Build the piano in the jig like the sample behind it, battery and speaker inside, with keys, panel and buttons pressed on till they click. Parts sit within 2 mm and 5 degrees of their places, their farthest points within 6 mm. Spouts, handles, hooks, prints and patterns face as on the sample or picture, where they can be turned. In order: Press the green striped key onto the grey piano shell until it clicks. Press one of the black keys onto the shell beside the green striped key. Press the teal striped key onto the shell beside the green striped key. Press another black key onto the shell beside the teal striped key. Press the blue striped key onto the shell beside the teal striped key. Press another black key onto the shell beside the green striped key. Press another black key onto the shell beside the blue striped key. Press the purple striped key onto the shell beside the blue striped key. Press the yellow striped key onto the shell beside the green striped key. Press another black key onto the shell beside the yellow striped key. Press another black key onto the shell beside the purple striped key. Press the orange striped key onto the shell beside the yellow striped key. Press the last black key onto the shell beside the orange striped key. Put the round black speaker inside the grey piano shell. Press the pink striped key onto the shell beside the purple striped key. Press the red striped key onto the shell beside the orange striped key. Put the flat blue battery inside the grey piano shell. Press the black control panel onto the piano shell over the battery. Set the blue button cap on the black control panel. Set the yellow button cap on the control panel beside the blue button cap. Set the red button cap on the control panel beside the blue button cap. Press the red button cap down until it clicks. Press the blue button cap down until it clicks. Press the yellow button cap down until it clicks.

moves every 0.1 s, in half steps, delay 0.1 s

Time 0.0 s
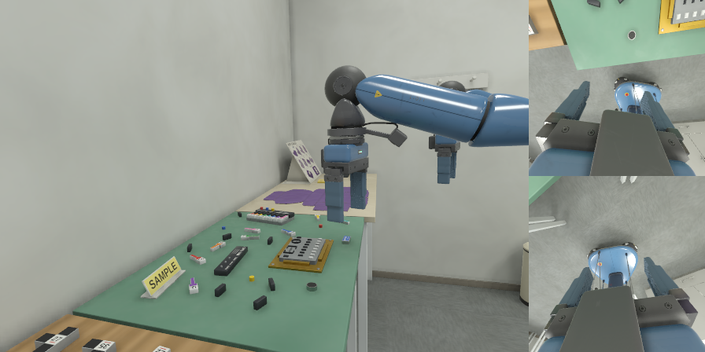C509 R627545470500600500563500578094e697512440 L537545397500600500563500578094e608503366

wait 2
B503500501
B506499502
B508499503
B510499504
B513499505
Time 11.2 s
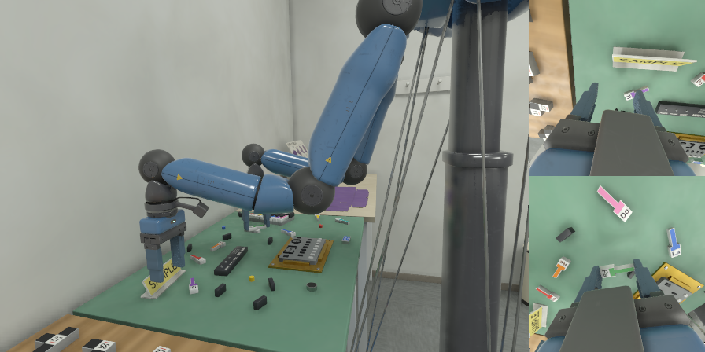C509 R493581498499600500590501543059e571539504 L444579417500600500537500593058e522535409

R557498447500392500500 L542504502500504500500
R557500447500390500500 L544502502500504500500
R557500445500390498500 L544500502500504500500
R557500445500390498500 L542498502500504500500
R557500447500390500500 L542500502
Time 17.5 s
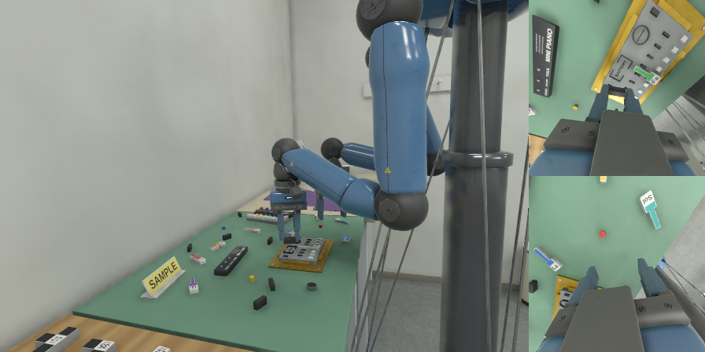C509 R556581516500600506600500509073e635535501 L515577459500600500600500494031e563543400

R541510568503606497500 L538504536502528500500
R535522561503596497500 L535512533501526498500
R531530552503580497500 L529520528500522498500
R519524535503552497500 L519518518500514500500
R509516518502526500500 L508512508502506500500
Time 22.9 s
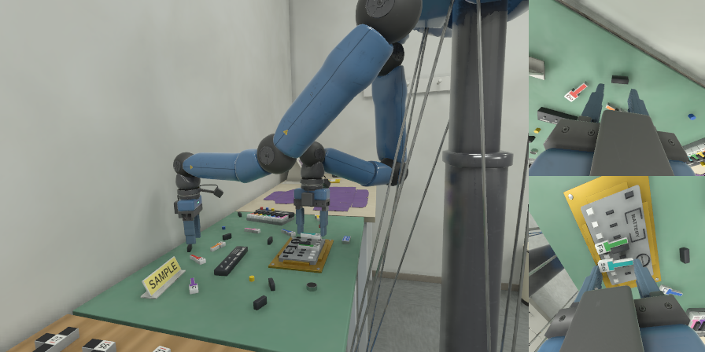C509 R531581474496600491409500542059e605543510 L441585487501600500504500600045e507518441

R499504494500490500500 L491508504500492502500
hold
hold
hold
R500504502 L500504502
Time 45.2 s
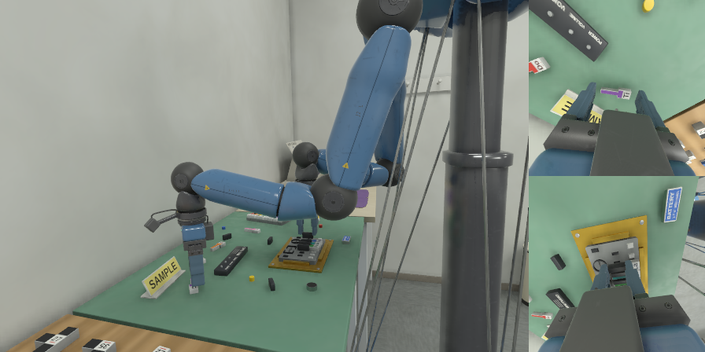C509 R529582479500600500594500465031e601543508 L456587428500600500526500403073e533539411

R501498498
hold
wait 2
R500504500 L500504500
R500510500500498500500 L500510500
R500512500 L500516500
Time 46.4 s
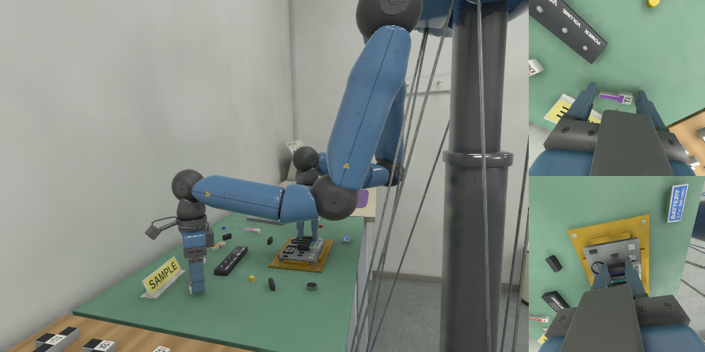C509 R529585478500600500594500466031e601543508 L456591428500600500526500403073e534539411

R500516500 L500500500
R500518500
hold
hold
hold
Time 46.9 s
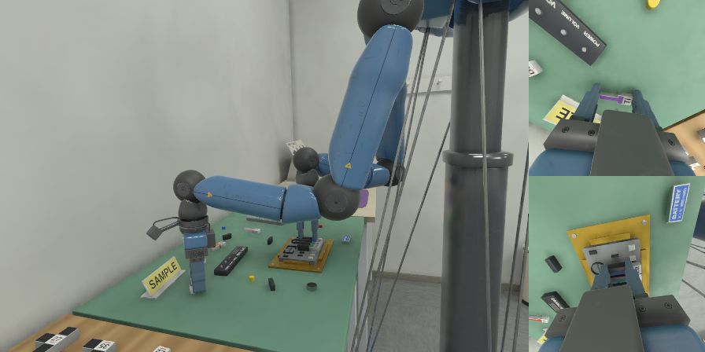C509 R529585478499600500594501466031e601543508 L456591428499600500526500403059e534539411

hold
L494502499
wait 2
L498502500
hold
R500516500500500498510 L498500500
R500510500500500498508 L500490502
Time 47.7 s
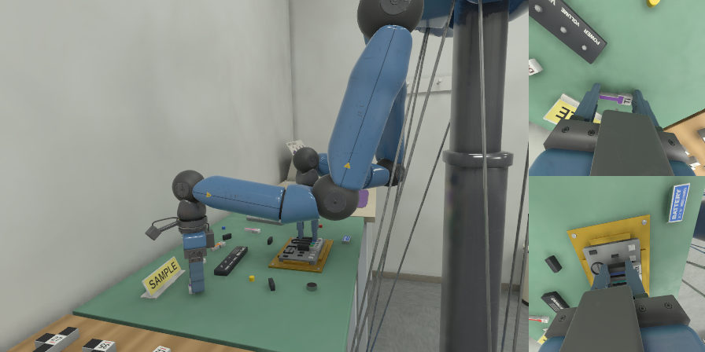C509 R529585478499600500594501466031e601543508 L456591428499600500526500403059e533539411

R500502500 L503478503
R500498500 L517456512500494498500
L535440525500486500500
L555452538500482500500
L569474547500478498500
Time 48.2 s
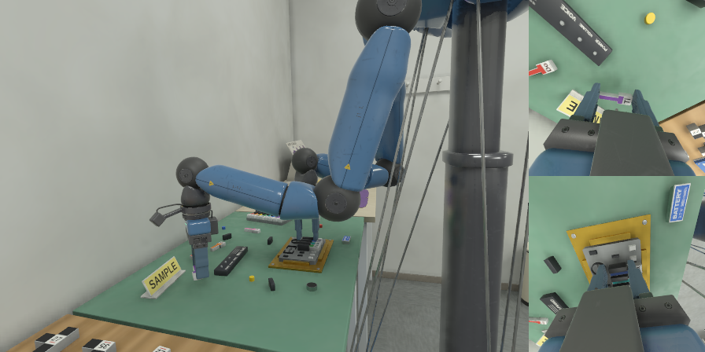C509 R529586478500600500594499466039e601543508 L459583431499600500531500405059e536540411

R500496500 L574490550501474498500
R500494502 L574498550502474500500
R502482510500506500500 L574502552500474500500
R508472525500514500500 L574502552500474498500
R517478553500528500500 L574500552501474498500
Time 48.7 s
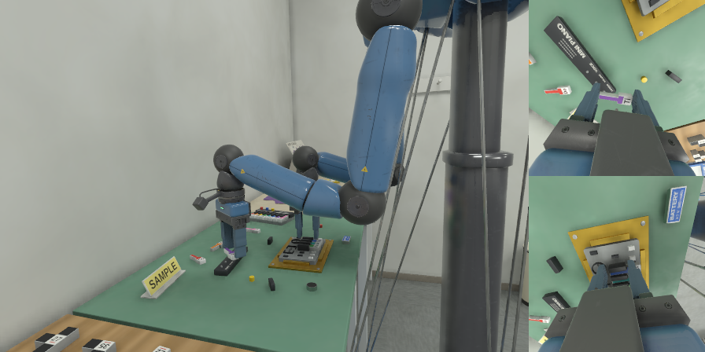C509 R529583479500600500593500464039e602543508 L479579444499600500552500415059e549542410

R526492582502540500500 L576500551502474500500
R533498601502550500500 L576500551500474500500
R536500613500556500534 L574500552500474498500
R537500617500558500500 L574502552501474498500
R536500615502558500500 L574502552502474500500
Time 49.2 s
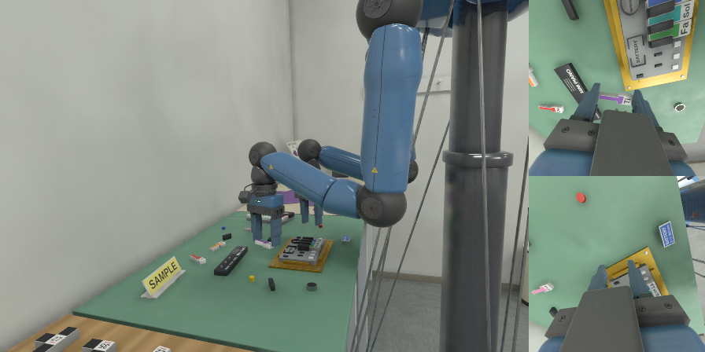C509 R537580502500600499572499430039e614541507 L500579459499600499572500431059e557543407

R536500615504558499500 L572500552502474500500
R537502617504558499500 L572500552501474498500
R535506617502558500500 L574502552501474498500
R534512615502558500500 L572504552500474498500
R531522604502552500500 L565508548500476500500
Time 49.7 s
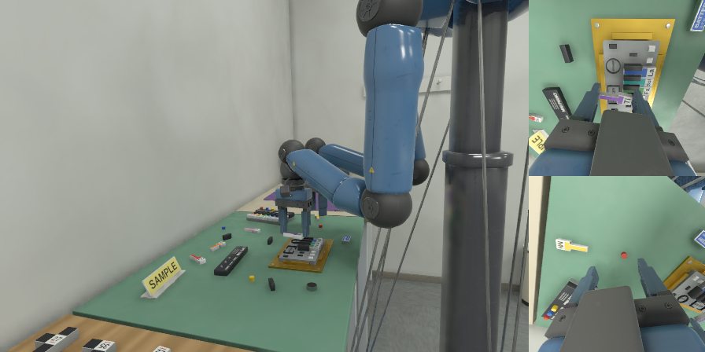C509 R547581534500600499524499403073e614541496 L521579473499600500587501451059e558543406

R528530588502542500500 L555514540502480500500
R519524559504528499500 L535512526501488498500
R509514531504514499500 L517508512500494498500
R503506512502506500500
L500502500
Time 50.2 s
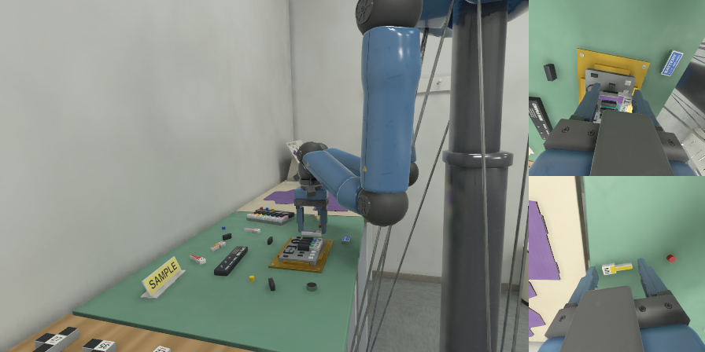C509 R553587554500600500490500400073e606542496 L533582482500600500594500465059e558543409

hold
hold
hold
hold
L502498500
L504498499
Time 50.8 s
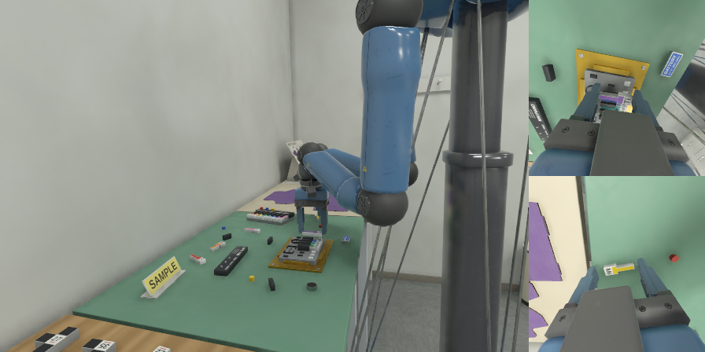C509 R553587554500600500489500401073e606542496 L533582482500600500594500465059e558543409

hold
hold
hold
R498506499 L500504500
R497512497 L502510500502502500500
R499514496500498500500 L502512500
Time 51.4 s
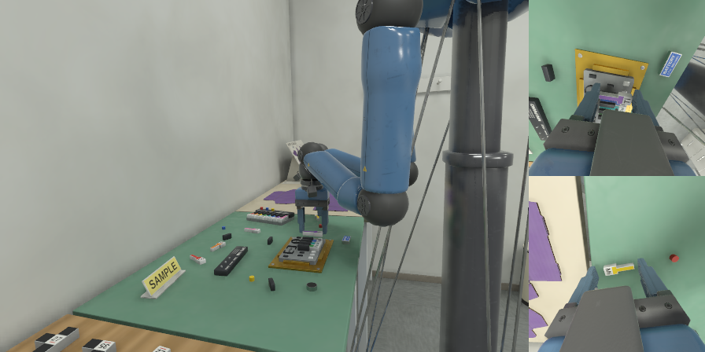C509 R553587554500600500489500401073e606542496 L534582482500600500594500465059e558543408

R500516498 L500512500
R500516500 L500510500
R500510500500500500477 L500510498
R500504500 L500510500
L500510500
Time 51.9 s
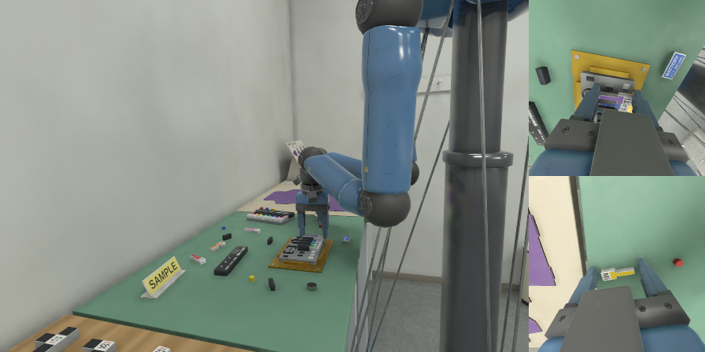C509 R553591553500600500490500400073e607542496 L534585482500600500593500464059e558543407

L500510500
L500510500
L500514500
L500516500
L500518500
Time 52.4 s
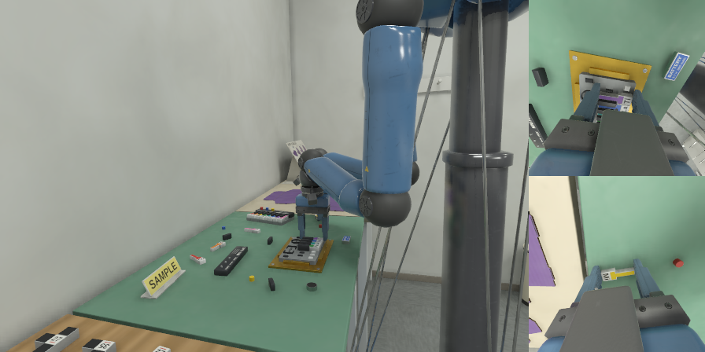C509 R553591553500600500490500400059e607542495 L534587482500600500593500464059e558543407

L500518500500500500500
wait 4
R499500502
hold
hold
R499490502 L500510500500500500510
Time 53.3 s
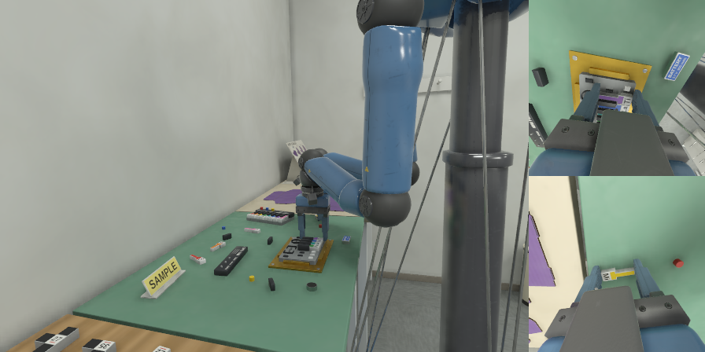C509 R553592553500600500490500400059e607542496 L534587482500600500593500464059e558543408

R498476500 L500502500500500500508
R498454499500496500500
R496440491500488500500 L500500500502500500500
R493452473500464500500
R489474453500438498500
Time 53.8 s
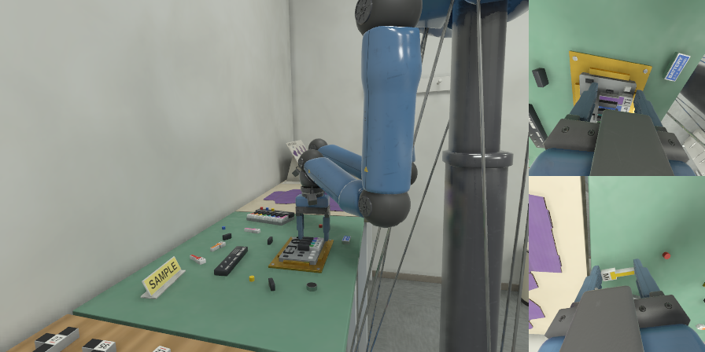C509 R552581552500600500498500400059e606542497 L534587482500600500593500464067e558543407

R482490434500416498500
R477498423498400500500 L500494500
R476502419498394500500 L500478498
R476502419498392500500 L499464496500496500500
R476500419498392500500 L492470485500484500500
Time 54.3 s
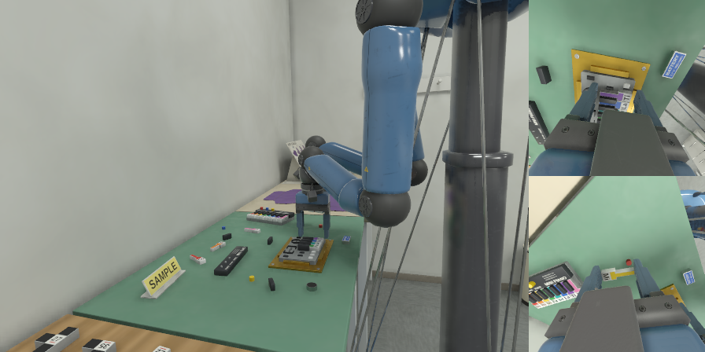C509 R546579533501600501577500436059e614541497 L534584482500600500594500465067e558543407

R476500419498392500500 L482484469500468500500
R476502417498392500500 L468494444500446500500
R476502417498392500500 L457500424500428500500
R476500417498390500500 L451500415500418500500
R476500417498390500500 L450500413500412500478
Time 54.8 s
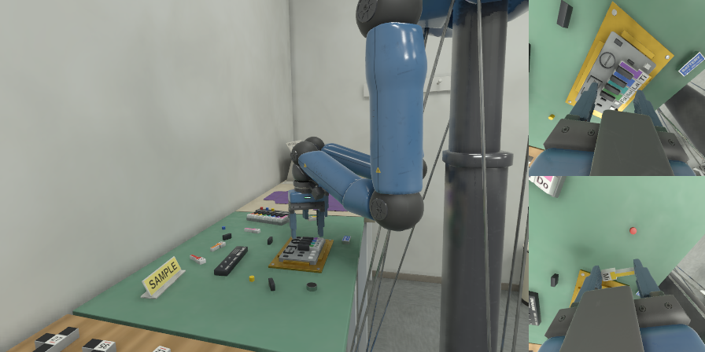C509 R540579510500600501594500534059e617541504 L526580468500600501599500512067e561543400

R474500418498392499500 L450502411498412500500
R474500420498392499500 L448502412498412500500
R476500419498392500500 L448500412500412500500
R476500417498392500500 L448500412500410500500
R476500417498392500500 L449508409498412500500
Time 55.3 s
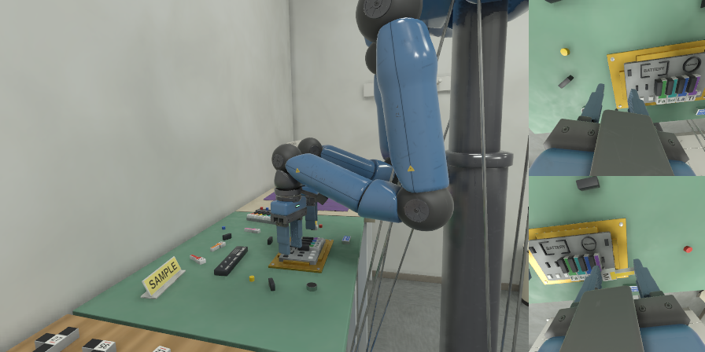C509 R533579487500600500517500599059e608542509 L512580443500600501556499583045e571541394

R476500417500392500500 L450514413498414500500
R474502420500392500500 L455524424498424500500
R475502422498394499500 L463530439498440500500
R479508429498404499500 L476524461498462500500
R483512440498420500500 L489512482498482500500
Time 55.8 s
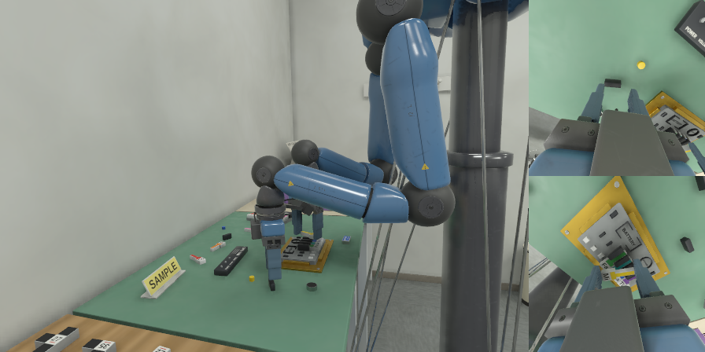C509 R527579465500600500424500565059e594543505 L500586423501600501490499599045e576541400

R491510461498448500500 L497504495
R495508481500474500500
R499504494500488502500
hold
L500500500
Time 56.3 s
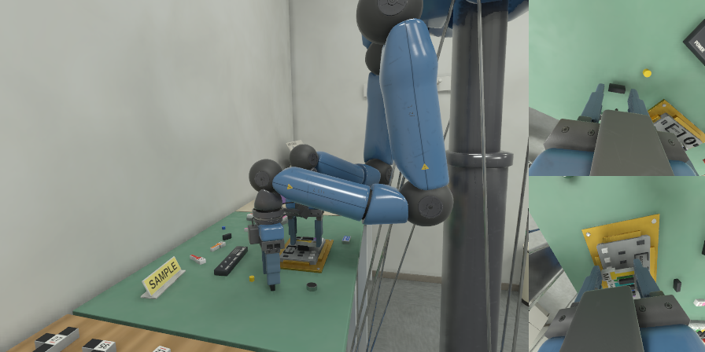C509 R525582458500600500406500535059e589542501 L499587422500600500485500599045e575541401

R500500500
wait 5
R502504500 L500504500
R502510501 L500506500
R503512503 L500508502
R502512501 L500510502
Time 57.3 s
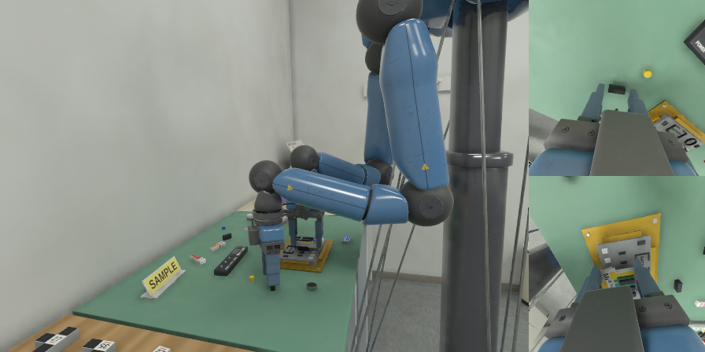C509 R525583458500600500406500535059e589543501 L499588422500600500486500599045e575541401

R500512502 L500510500
R500510500 L500506500500500502477
R500510500 L500502500
R500510500 L500500500500500500500
R500510500
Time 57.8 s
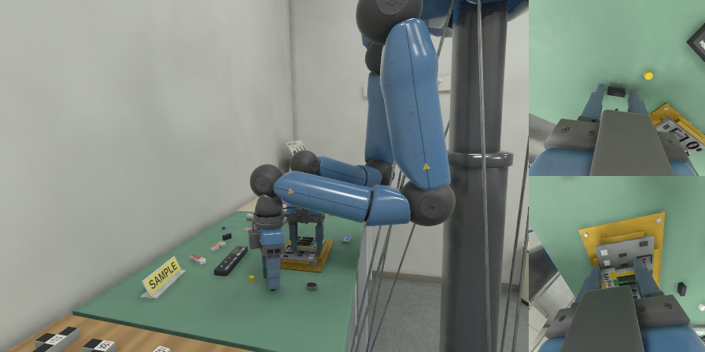C509 R525586458500600500406500535059e590543502 L499590422500600500486500599045e576541401

R500510500
R500514500
R500516500
R500518500500500500500
hold
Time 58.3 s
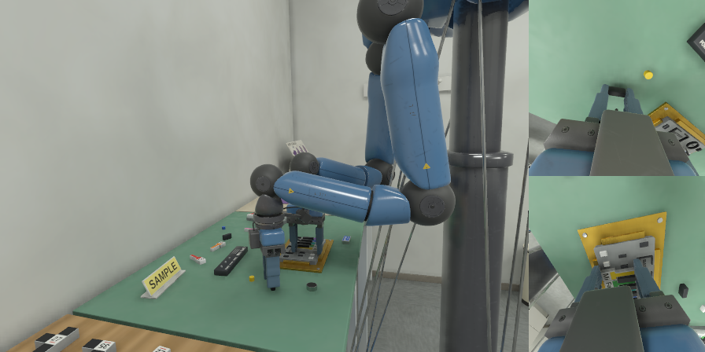C509 R525587458500600500406500535059e590543502 L500590422500600500486500599031e576541401

hold
hold
hold
L496500499
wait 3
R500510500498500500510 L498490500
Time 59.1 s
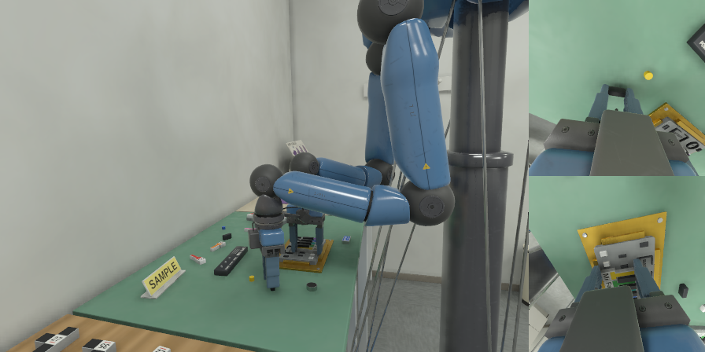C509 R525587458500600500406500535059e590543502 L499590422500600500486500599031e576541401

R500502500498500500508 L498476500
L498454500
R500500500 L500442500
L502454500
R500498500500500500500 L502474500
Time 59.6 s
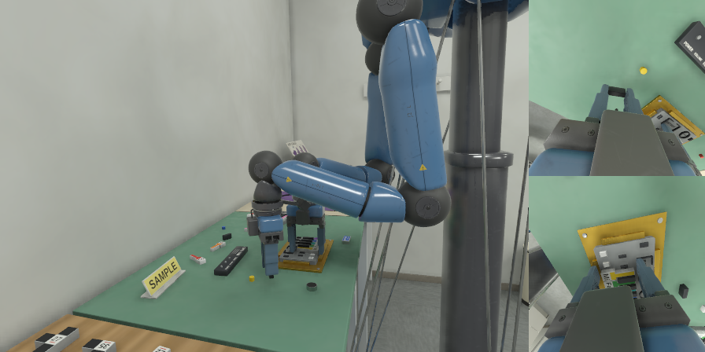C509 R525587458500600500406500535067e590543502 L499581422500600500486500599031e574542401

L500490500
R500494498
R500478500
R497464503500504500500 L500500500500502500500
R481470515500518500500 L504500507500510500500
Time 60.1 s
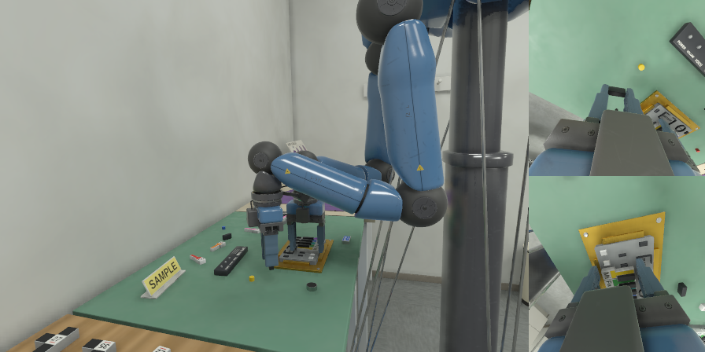C509 R525585458500600500406500535067e590543502 L499577422500600500486500599031e573542401

R462484532500536500500 L510500516500524500500
R437494554500562500500 L520500532500552500500
R413498573500584500478 L529500551500580500500
R401500584500596500500 L535500561500596500500
R398500589502600500500 L539500567500604500500
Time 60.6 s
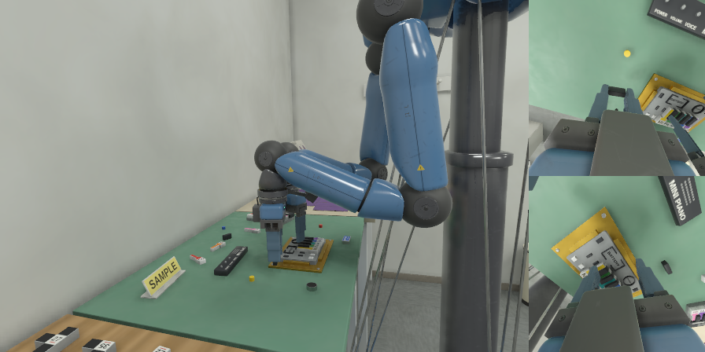C509 R511580469500600500432500573067e582542500 L503577429500600500525500597031e574542399

R396500589502602500500 L541500566502608500500
R396500589500602500500 L541500566502608500500
R396504589500602502500 L541502568500608500500
R398510587502600501500 L541506568500606498500
R408522578502590501500 L537514561500596498500
